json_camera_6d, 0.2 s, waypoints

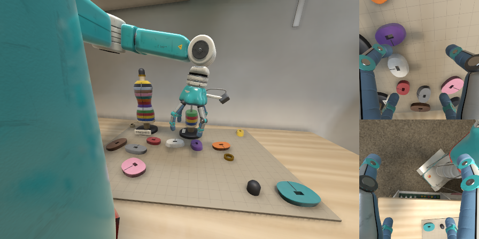R 319 -125 -192, -12 99 -2, -63 -6 78, 126, tips 0 -73 123, 72 0 123, 0 72 123, -72 0 123. L 29 20 395, -15 93 34, 52 37 -77, 98, tips 0 56 123, 56 0 123, 0 -56 123, -56 0 123. Base. Head 56 18. Camera 260, 0 -95 -31
{"right": {"position": [0.319, -0.125, -0.192], "rotation": [-0.769, -0.102, -0.632, -0.629, -0.060, 0.775], "gripper": 0.126, "thumb": [0.000, -0.073, 0.123], "index": [0.072, 0.000, 0.123], "middle": [0.000, 0.072, 0.123], "ring": [-0.072, 0.000, 0.123]}, "left": {"position": [0.029, 0.020, 0.395], "rotation": [0.842, -0.059, 0.536, 0.517, 0.370, -0.772], "gripper": 0.098, "thumb": [0.000, 0.056, 0.123], "index": [0.056, 0.000, 0.123], "middle": [0.000, -0.056, 0.123], "ring": [-0.056, 0.000, 0.123]}, "base": [0.000, 0.000, 0.000], "head": [0.969, 0.318]}

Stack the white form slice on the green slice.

{"right": {"position": [0.320, -0.125, -0.192], "rotation": [-0.770, -0.090, -0.632, -0.629, -0.063, 0.775], "gripper": 0.126, "thumb": [0.000, -0.073, 0.123], "index": [0.072, 0.000, 0.123], "middle": [0.000, 0.072, 0.123], "ring": [-0.072, 0.000, 0.123]}, "left": {"position": [0.014, 0.021, 0.406], "rotation": [0.365, -0.212, 0.906, 0.925, 0.196, -0.327], "gripper": 0.098, "thumb": [0.000, 0.055, 0.123], "index": [0.056, 0.000, 0.123], "middle": [0.000, -0.056, 0.123], "ring": [-0.056, 0.000, 0.123]}, "base": [0.000, 0.000, 0.000], "head": [0.967, 0.320]}
